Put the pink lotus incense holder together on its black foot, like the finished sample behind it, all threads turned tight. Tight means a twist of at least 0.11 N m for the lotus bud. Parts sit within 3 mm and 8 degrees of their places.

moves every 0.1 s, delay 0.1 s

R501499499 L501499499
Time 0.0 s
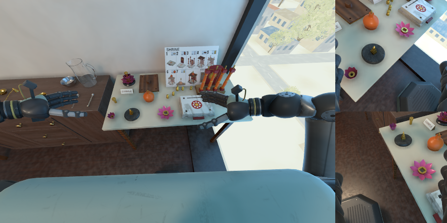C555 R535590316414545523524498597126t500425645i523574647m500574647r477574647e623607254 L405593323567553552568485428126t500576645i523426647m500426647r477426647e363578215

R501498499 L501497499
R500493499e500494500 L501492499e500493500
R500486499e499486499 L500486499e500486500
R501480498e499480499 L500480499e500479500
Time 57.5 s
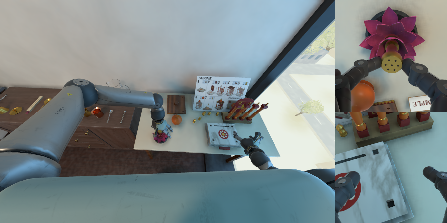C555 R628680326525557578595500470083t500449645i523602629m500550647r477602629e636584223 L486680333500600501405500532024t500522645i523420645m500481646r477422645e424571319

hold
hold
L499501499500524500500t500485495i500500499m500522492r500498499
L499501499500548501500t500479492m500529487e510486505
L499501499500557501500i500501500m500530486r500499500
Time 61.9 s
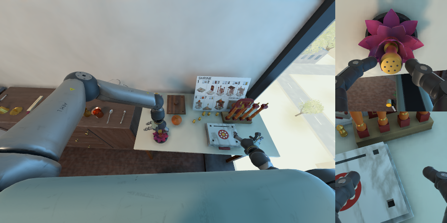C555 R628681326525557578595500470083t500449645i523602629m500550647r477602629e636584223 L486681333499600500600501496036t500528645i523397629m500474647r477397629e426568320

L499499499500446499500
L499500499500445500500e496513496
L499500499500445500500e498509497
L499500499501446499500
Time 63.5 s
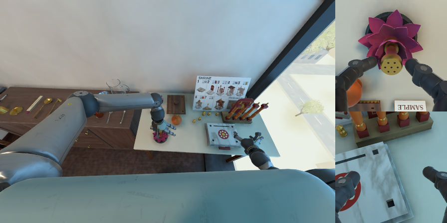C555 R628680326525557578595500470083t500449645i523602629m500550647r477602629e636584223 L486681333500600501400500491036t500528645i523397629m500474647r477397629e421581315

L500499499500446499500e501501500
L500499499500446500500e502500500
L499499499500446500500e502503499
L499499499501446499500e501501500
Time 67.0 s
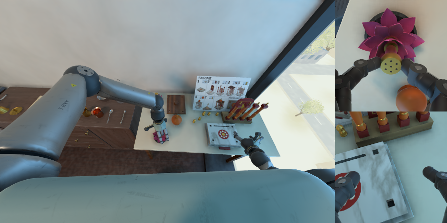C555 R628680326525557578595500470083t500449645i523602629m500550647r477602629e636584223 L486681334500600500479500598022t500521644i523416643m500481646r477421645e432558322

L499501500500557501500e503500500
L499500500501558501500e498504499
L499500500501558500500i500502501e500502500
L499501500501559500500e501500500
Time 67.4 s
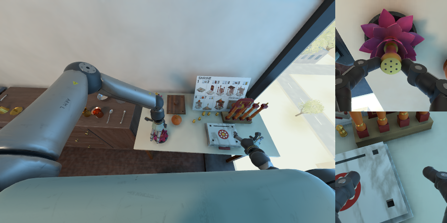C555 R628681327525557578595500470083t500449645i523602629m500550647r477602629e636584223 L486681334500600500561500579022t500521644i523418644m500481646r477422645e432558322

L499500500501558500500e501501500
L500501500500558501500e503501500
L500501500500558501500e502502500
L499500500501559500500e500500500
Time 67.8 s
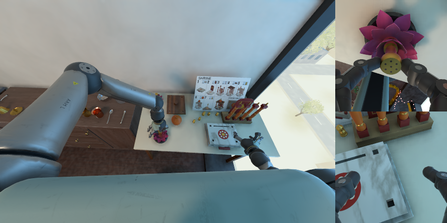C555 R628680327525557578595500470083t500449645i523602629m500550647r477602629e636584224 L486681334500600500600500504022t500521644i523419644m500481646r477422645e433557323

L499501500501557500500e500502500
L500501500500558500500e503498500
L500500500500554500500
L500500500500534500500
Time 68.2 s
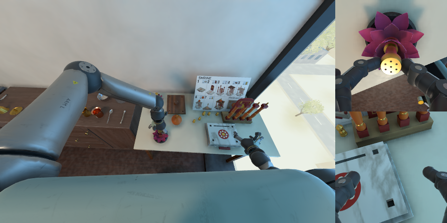C555 R628681327525557578595500470083t500449645i523602629m500550647r477602629e636584223 L486682334500600500568500426022t500521644i523419644m500481646r477422645e435556323

hold
hold
hold
Lt500485494m500524490
Lt500495499m500509498
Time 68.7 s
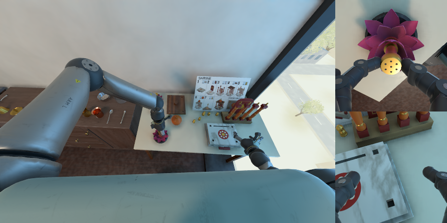C555 R628681327525557578595500470083t500449645i523602629m500550647r477602629e636585223 L486682334500600500552500414023t500521644i523419644m500481646r477422645e435555323

L500500500501500500500t500501500m500500501
Lm500499500
hold
Lt500501500m500500499
Lt500503500m500498500
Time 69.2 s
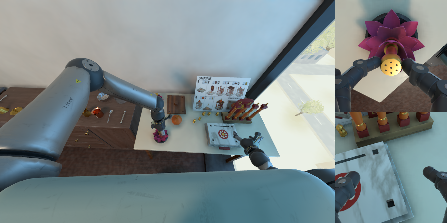C555 R628681326525557578595500470083t500449645i523602629m500550647r477602629e636585223 L486682334500600500551500414026t500523645i523419644m500479647r477422645e436555323

Lt500505500i500493496m500494500r500492496
Lt500506500i500487492r500486492
Lt500503500i500483489m500496500r500483489
Lm500499500r500487491
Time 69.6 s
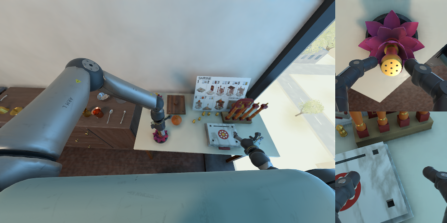C555 R628681326525557578595500470083t500449645i523602629m500550647r477602629e636585223 L486682334500600501552500414037t500528645i523408638m500474647r477411639e436555323

L499498499i500490492r500489492
L499497499500496500500i500494495
L499498499500477499500r500495496e488512498
L499499498500457499500r500496497e480524496
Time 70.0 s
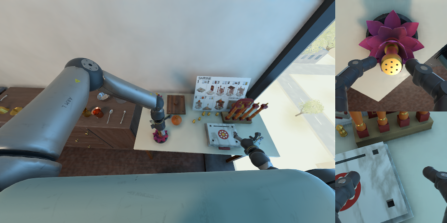C555 R628681326525557578595500470083t500449645i523602629m500550647r477602629e636585223 L486681334500600501563500422037t500528645i523398630m500473647r477400631e433557322

L498500498499448499500i500499499
L498500499499446500500
L499499499500446500500
L500500498500445500500
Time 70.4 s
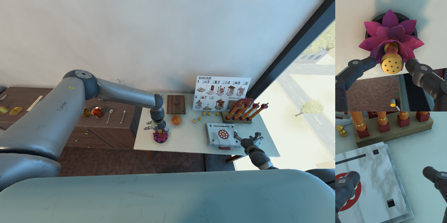C555 R628680326525557578595500470083t500449645i523602629m500550647r477602629e636584223 L486681334500600500600500491037t500528645i523399630m500473647r477397629e427565320

L500500498500447499500
L499500499500446499500i500498498
L499499499500446500500
L499500499500446500500e498509497
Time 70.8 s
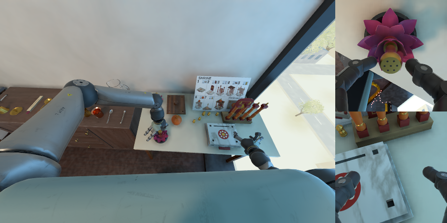C555 R628680326525557578595500470083t500449645i523602629m500550647r477602629e636584223 L486681334500600500575500566037t500528645i523399631m500473647r477397629e423573318

L499500499500446500500
L499499499500446500500
L499499498500447500500
L499500499500447499500
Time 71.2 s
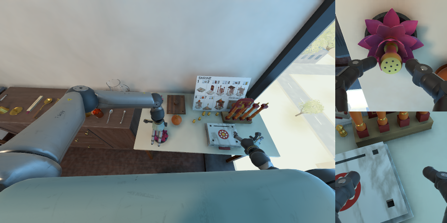C555 R628680326525557578595500470083t500449645i523602629m500550647r477602629e636584223 L486681334500600500504500600037t500528645i523399631m500473647r477397629e421578316

L499500499500445499500e498512495
L499500499500445500500e500507497
L500499499500446500500e502501500
L500499499500446500500e502499501
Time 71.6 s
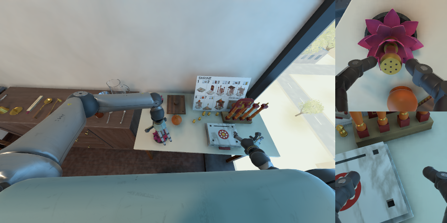C555 R628680326525557578595500470083t500449645i523602629m500550647r477602629e636584223 L486681334500600500430500572037t500528645i523399631m500473647r477397629e421581314

L499499499500446500500e501499501
L499500498500446499500e500501500
L499499499500446499500e500500500
L499499499500445499500e501500500
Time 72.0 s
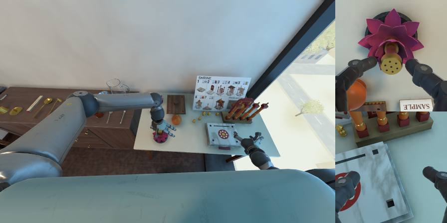C555 R628680326525557578595500470083t500449645i523602629m500550647r477602629e636584223 L486681334500600500400500499037t500528645i523399631m500473647r477397629e421581314

L499499499500446500500e502500500
L499500498500446500500e502502500
L500499499500447499500e501500500
L499499499500446499500e500500500
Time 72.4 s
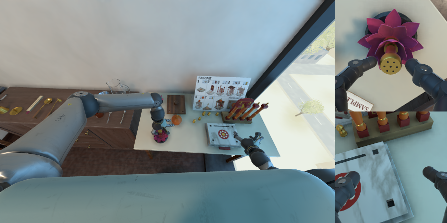C555 R628680326525557578595500470083t500449645i523602629m500550647r477602629e636584223 L486681334500600500432500427037t500528645i523399631m500473647r477397629e421581314

L499499499500445500500
L499500499500450500500
L499499499500468500500
hold
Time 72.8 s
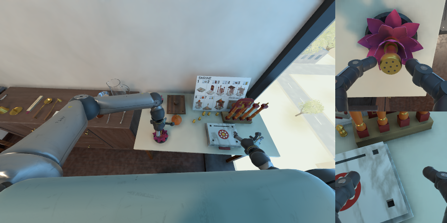C555 R628680326525557578595500470083t500449645i523602629m500550647r477602629e636584223 L486681334500600500493500400037t500528645i523399631m500473647r477397629e420585313

hold
hold
Lt500497500i500498498m500504500
L499499499t500496500m500505500
Lt500496500m500505500
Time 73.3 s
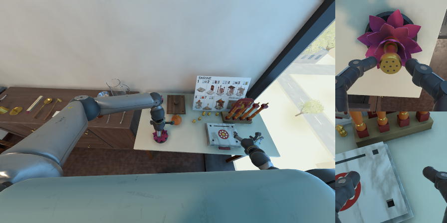C555 R628680326525557578595500470083t500449645i523602629m500550647r477602629e636584223 L486681334500600500494500400033t500527645i523399631m500476647r477397629e420585313

Lt500496500m500505500
Lt500496500m500505500
L499499499t500496500m500501500
Lt500496500
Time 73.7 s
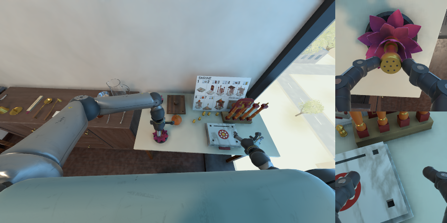C555 R628680326525557578595500470083t500449645i523602629m500550647r477602629e636584223 L486680334500600500494500400026t500522645i523400631m500478647r477397629e420585313

Lt500497499i500498498m500507498
Lt500490497i500501500m500520493r500503502
Lt500483493i500503503m500531486r500506505
Lt500480492i500506505m500533484r500506505
Lt500479491i500506504r500506505
Li500506504r500506505
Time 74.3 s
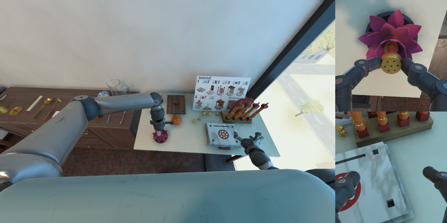C555 R628680326525557578595500470083t500449645i523602629m500550647r477602629e636584223 L486681334500600500494500400022t500521644i523404635m500481647r477403634e420585312

Li500505503r500507505
Lt500480492i500507504m500532484r500507505
hold
Li500507504r500505503
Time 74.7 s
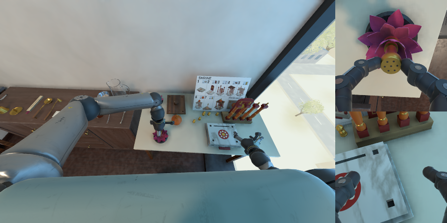C555 R628680326525557578595500470083t500449645i523602629m500550647r477602629e636584223 L486681334500600500494500400022t500521644i523412640m500481647r477410639e420585312

Li500506503r500503502
L499499499500512500500
L499499499500535500500i500504502r500502501e502489505
L499500499500552500500i500504502r500501500
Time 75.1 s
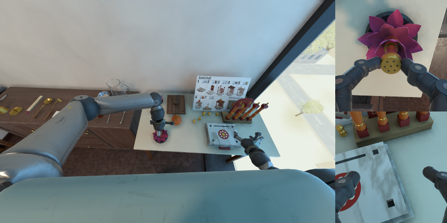C555 R628680326525557578595500470083t500449645i523602629m500550647r477602629e636584223 L486681334500600500480500402022t500521644i523419644m500481647r477413642e421583313

L499501499500558500500
L499501499500558500500r500502501e505485507
L499501499500558500500r500504502
L499501499500557500500
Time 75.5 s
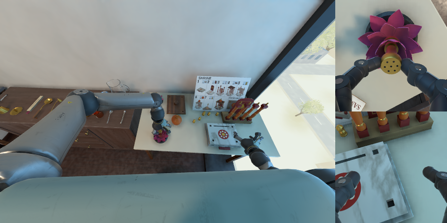C555 R628680326525557578595500470083t500449645i523602629m500550647r477602629e636584223 L486681334500600500412500452022t500521644i523422645m500481646r477416642e422577317

L499501499500557500500e508484507
L499501499500558501500r500502501
L499501499501558501500
L499501500500557500500
